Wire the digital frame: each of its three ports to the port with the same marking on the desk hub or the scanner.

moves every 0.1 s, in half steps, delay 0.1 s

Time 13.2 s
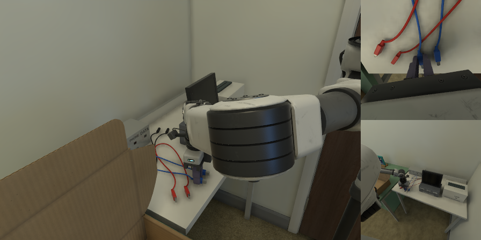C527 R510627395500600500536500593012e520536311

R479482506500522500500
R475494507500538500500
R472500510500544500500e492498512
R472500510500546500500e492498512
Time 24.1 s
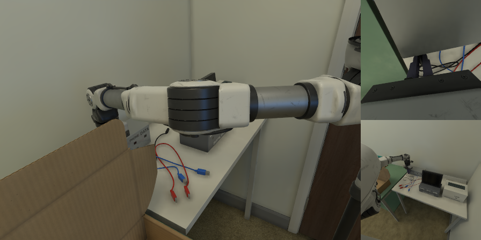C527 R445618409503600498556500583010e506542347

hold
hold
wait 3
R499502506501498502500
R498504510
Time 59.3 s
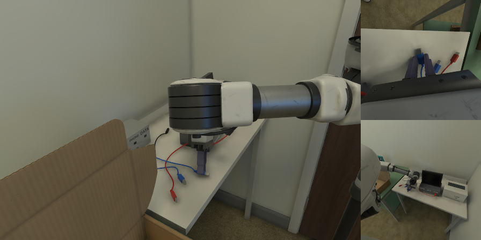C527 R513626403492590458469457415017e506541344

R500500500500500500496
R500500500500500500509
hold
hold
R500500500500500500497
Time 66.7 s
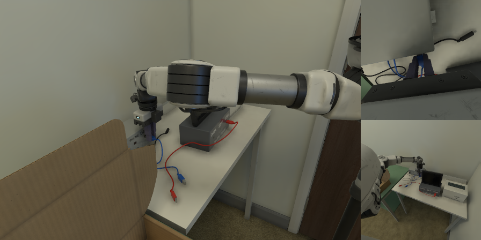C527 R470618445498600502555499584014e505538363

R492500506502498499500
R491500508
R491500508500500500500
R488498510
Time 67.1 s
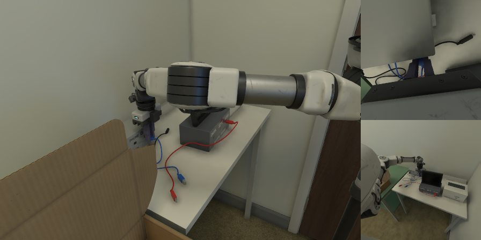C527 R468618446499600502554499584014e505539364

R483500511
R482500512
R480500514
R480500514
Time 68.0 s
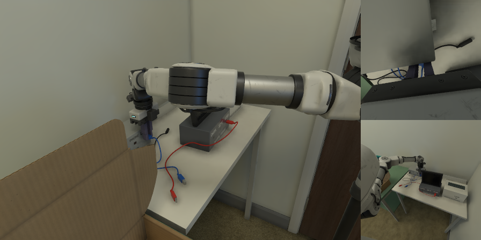C527 R466618448500600501555499584014e505540368

R500500500
hold
R500498500
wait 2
R500498500501500502513
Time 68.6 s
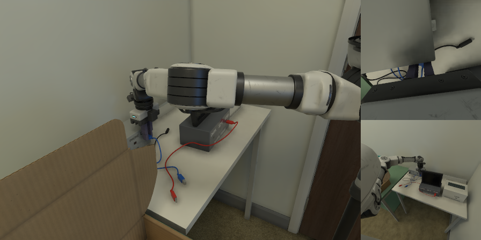C527 R466618448499600502554499584014e505540367

hold
hold
hold
hold
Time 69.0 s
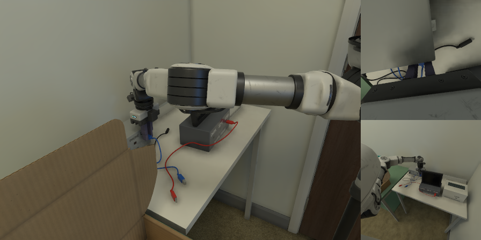C527 R466618448498600502554499584023e505540366

hold
R500492500
R500474500
R502460499e502476499
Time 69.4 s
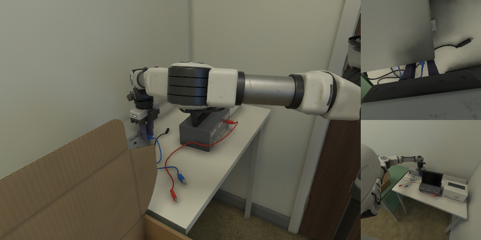C527 R466616448498600503554499584027e505539366

R505458496e502472496
R506466495e502476493
R506472495
R505480496
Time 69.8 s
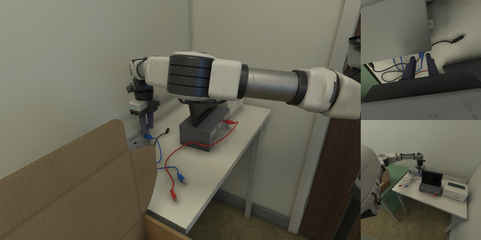C527 R467608447498600503554499584027e506534365

R503488497
R502494499
hold
hold
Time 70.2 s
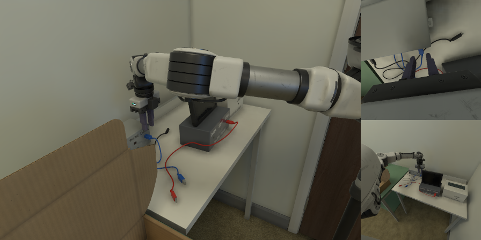C527 R468605446498600503554499584027e506532364

R501500502
hold
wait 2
R508498475501536494500
R518496452502572490497e500506449
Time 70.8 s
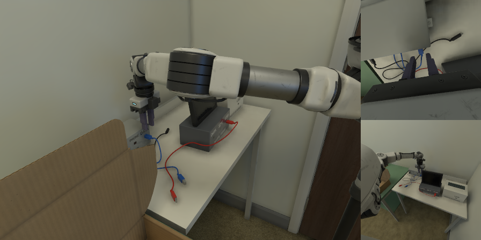C527 R468605446498600503554499584027e506532364

R520496442505584491500e501508440
R522496444505586491500e503506446
R520496445504586489500e503510453
R522498444502586490500e504510458
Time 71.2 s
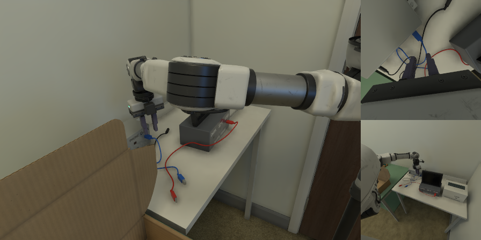C527 R472605435506600504592493539027e506534352

R520500442501586492500e504512463
R519502441498588491500e505508468
R519504441495588491500e506502472
R517506442494586492500e507498474
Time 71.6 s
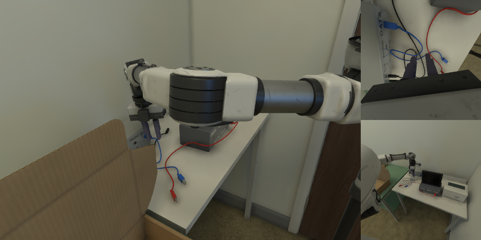C527 R476605422513599497596487475024e507536343

R516506441494586492500e507498474
R515506439494586492500e509492472
R516508441492586493500e510492468
R515510442492586493500e512494464
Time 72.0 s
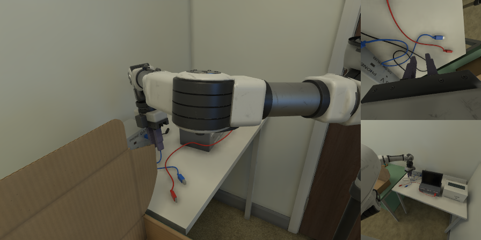C527 R479606409511598484561481423024e509535337

R513512443494586492500e514492463
R513512443492586493500e517490458
R512512444493586498500e520488455
R510514446493586501500e525484451
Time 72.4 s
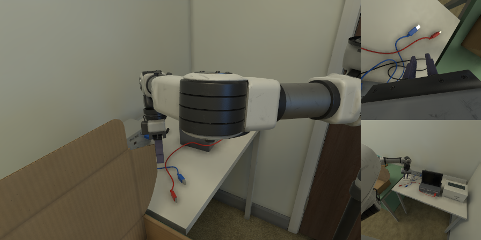C527 R482609397501597474501474403024e512533328

R510518448494586502500e530484448
R509520451495584504500e536484440
R509518454495580504500
R510516458495574504500
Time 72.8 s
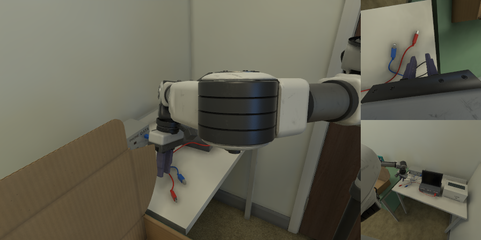C527 R484612385481595475444468424024e518530316

R509514467497562503500
R507512474497548503500
R505508481497536503500
R503506485498526501500
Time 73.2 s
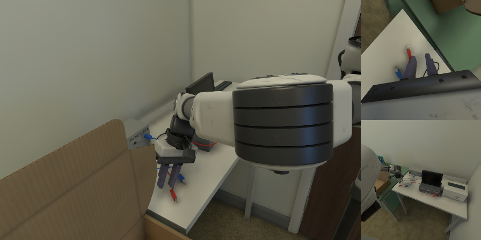C527 R486615377468593485416464459024e526528305

R502504490500516500500
R502502496500510500500
R500502497
R499502498500502500500
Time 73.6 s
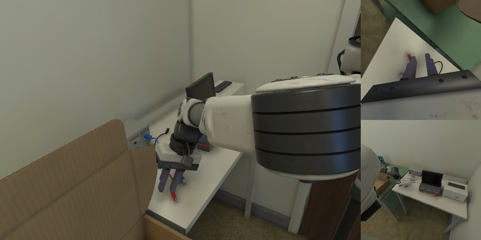C527 R486616375465593489411463472024e530527301

hold
R500500500
hold
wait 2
R513510510497494500494
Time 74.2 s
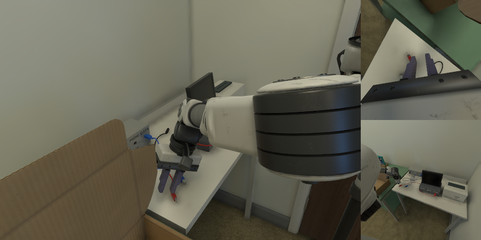C527 R486616375465593489411463473024e530527301

R525520518493486498500
R530524522492484499500
R526522520492486499500e466512538
R519520513496490498500e477508529
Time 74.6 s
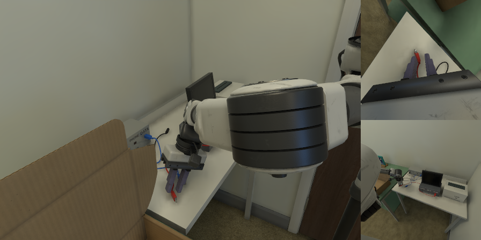C527 R492621379467592482414462467018e525530306

R508518507e489510514
R501514502
R500512500
R500508500
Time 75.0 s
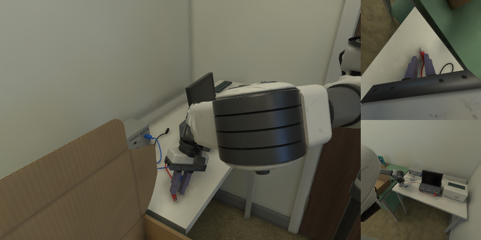C527 R493624380468593480414463464018e521532310

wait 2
R499502498
R495502497
R492502496
R492504496
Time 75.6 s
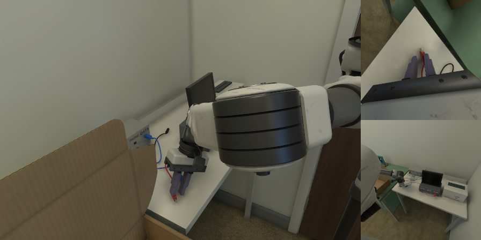C527 R493624380468592480414462465018e521532310

R488512494
R487518493
R492514496
R496500498
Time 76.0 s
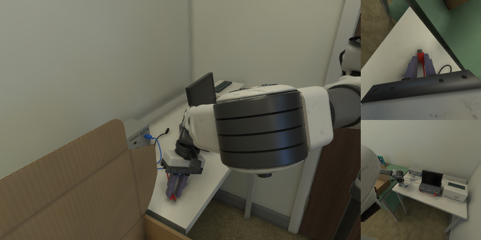C527 R490626379468592480415462464018e522533310

R497500500500500500497
R498500501500500500496
hold
hold
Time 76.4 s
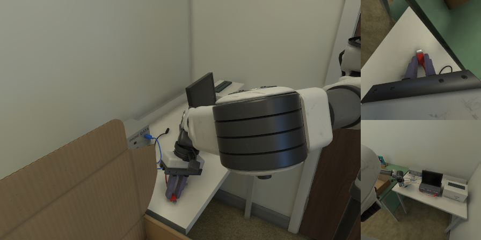C527 R490626378468593480414463465018e522533310

hold
R500498500500500500496
R500500500501494494509
R503500503503484485500
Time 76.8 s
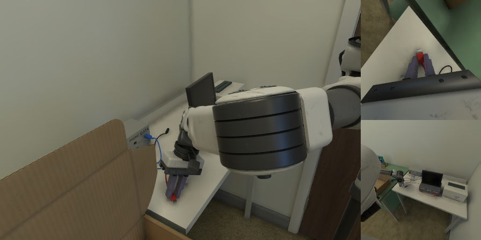C527 R490626379469593479414463464016e522533310

R502500506505476478500
R503500507507474477500
R503500507507474477500
R503500507505474475500
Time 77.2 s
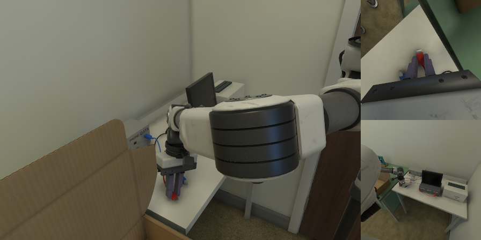C527 R490626380488597480417479448017e521536310

R503500507505474475500
R503500507507474477500
R503502507506478479500
R501504504504486486500
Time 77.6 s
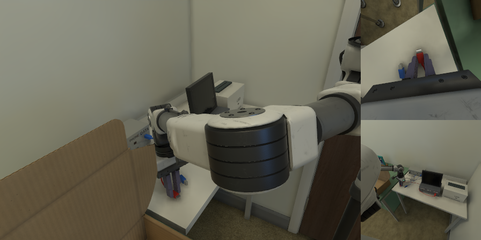C527 R491626381510598484427496432017e519541311

R501510502501494494500
R500512500
R500514500500500500500
hold
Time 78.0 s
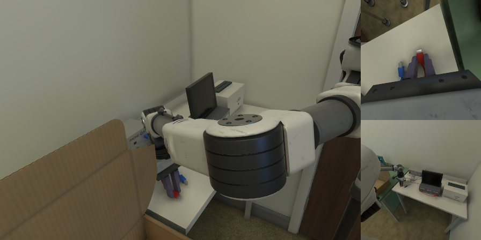C527 R491627382515598485430500429017e519543312

hold
R500476500500500500490e503476497
R504446502500498500500
R523432515498482501500
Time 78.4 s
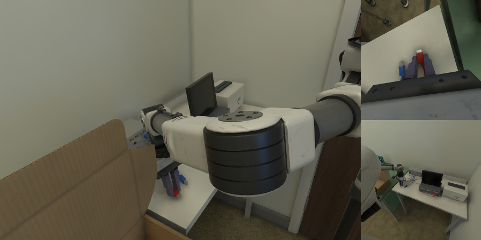C527 R491624382515598486430500429017e519542312

R544438532498464501500
R566446547500446503500e504472499
R581450558501432502500e504466502
R587452563501428502500e502466506
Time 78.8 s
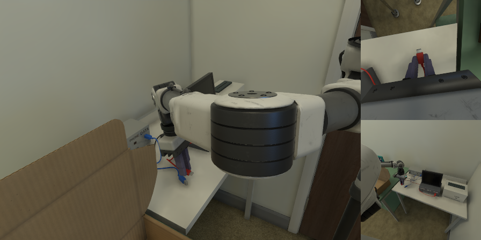C527 R503611390517598491456499410016e520535311

R587454563498426501500e499466514
R585458567498426501500e495466517
R582464570501426502500e493466526
R578474574501426502500e489460540
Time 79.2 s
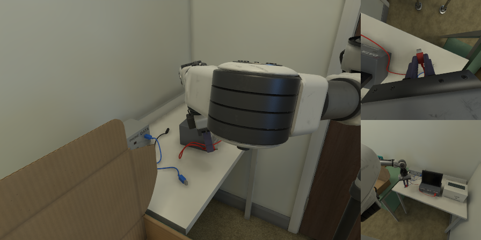C527 R522601404518598501510499400016e520527314

R572482576498426501500e482464554
R570490580498426501500e471492562
R567494582500426503500e468494572
R564496582500426503500e468494585
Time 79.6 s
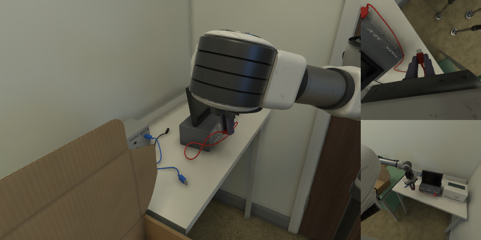C527 R538597420514598510561499421016e516521325

R564496582498426501500e471494598
R562498583498424501500e472504608
R558500584500424503500e478506619
R549504589500426503500e491494628
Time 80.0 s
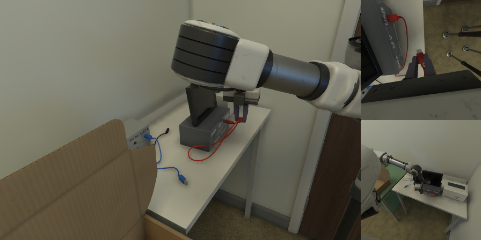C527 R553597438506599515594499465016e510520347

R540510594498426501500e498506631
R531518601500426500500e504530633
R522524606500426500500e516528631
R514528607500426500500e529516625
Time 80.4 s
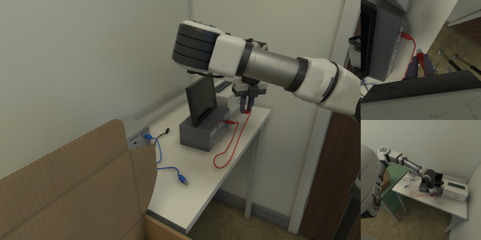C527 R561600460498599515598499519016e510522376

R512528604501430502500e536516615
R509524593501438502500e537516596
R507520579500448500500e534514578
R505516560500458500500
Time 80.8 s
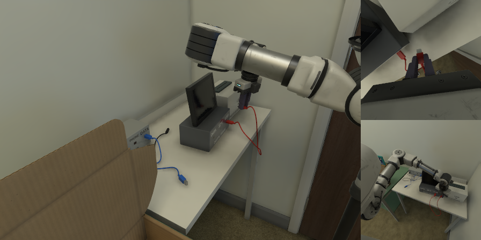C527 R565605481491599511577499564016e517526401

R504512546501468502500
R502508534501476502500
R501506527500482500500
R502504519500488500500
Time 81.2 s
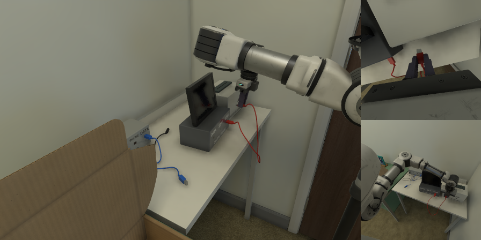C527 R566608491489599509561500580016e523529412

R500502510500494500500
R501500504
hold
hold
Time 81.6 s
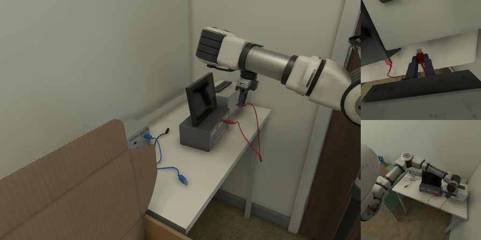C527 R566608493489599508557500582016e524530414

hold
hold
R498500501500498500500
hold
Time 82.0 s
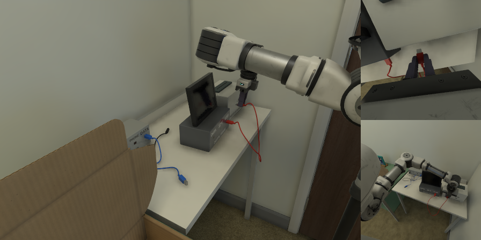C527 R566608493489599508557500582016e524530414

hold
hold
R514510520503500503500
R527520540504498505500e531510542
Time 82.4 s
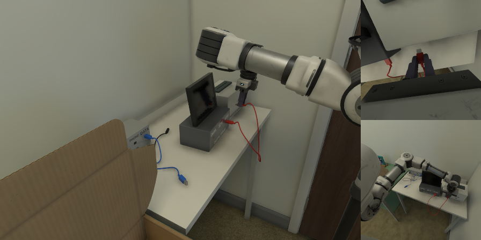C527 R566608493488599508557500583016e524530414

R533524550504498505500e540510550
R532522552505498506500
R531522547505498506500
R526520545505498506500
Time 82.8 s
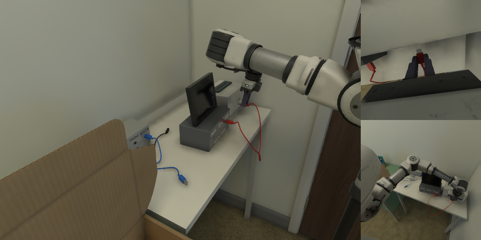C527 R573614504484598511555500583016e532533424

R515514537504498505500
R499508524
R492504512
R492502506
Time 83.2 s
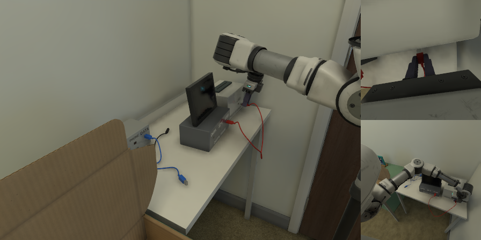C527 R575616511482597512554499584016e538536430

R495500504
R497500503
hold
hold
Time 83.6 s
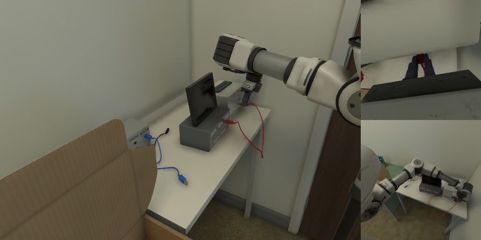C527 R574617512482597513554499584016e538537430

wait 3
R501500502498500501500
R497502505500502503500e508494507
R477502519e504496502
R459500528
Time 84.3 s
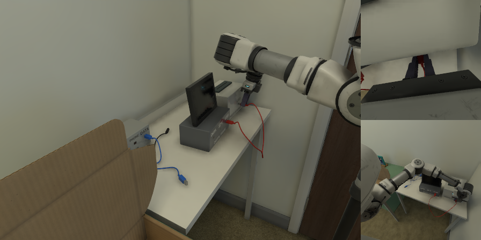C527 R574617512481597512555500583016e539537431

R469500520
R486500509
R491500502503500503500
hold
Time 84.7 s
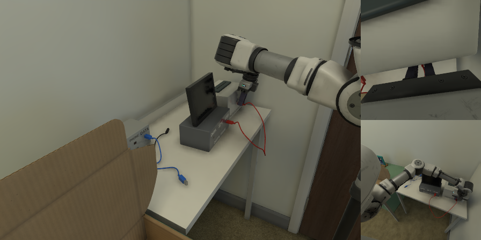C527 R572617514482598512555500583016e539537431

R491500502
hold
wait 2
R496500501501498502500
R500500500501496502500
